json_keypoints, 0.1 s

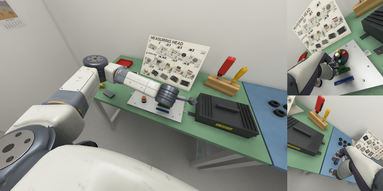R 395 -456 188, 0 0 -100, 98 -21 0, 28, tips 15 26 125, 24 68 125, 7 68 125, -10 40 66, -21 40 59. L 483 47 57, 6 3 -100, -99 -14 -6, 0, tips 14 -40 124, 24 -50 126, 6 -53 125, -10 -43 56, -22 -42 50. Base. Head 23 49. Camera 121 30 510, 60 26 -76, 39 -92 0
{"right": {"points": [394.8, -456.4, 307.5, 371.5, -451.1, 187.6, 418.0, -460.9, 187.5], "thumb": [15.5, 25.8, 124.8], "index": [23.8, 68.2, 125.2], "middle": [6.6, 68.3, 125.3], "ring": [-9.5, 40.3, 66.2], "little": [-21.1, 39.5, 59.5]}, "left": {"points": [475.9, 43.5, 176.8, 473.0, 45.2, 56.4, 492.8, 48.0, 57.6], "thumb": [14.4, -40.0, 124.4], "index": [24.1, -50.3, 125.7], "middle": [6.3, -52.6, 125.4], "ring": [-9.8, -42.9, 56.0], "little": [-21.9, -42.0, 50.5]}, "base": [0.0, 0.0, 0.000], "head": [0.401, 0.856]}

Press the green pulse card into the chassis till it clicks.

{"right": {"points": [395.0, -456.4, 307.4, 371.6, -451.0, 187.4, 418.1, -460.8, 187.4], "thumb": [15.1, 25.5, 124.8], "index": [23.8, 68.3, 125.2], "little": [-21.0, 39.5, 59.6]}, "left": {"points": [476.0, 43.4, 169.8, 473.0, 45.2, 49.4, 492.8, 48.0, 50.6], "thumb": [19.1, -63.5, 114.4], "index": [22.1, -43.6, 123.4], "middle": [5.8, -42.9, 120.6], "ring": [-10.0, -42.7, 56.0], "little": [-21.4, -41.6, 50.7]}, "head": [0.398, 0.856]}
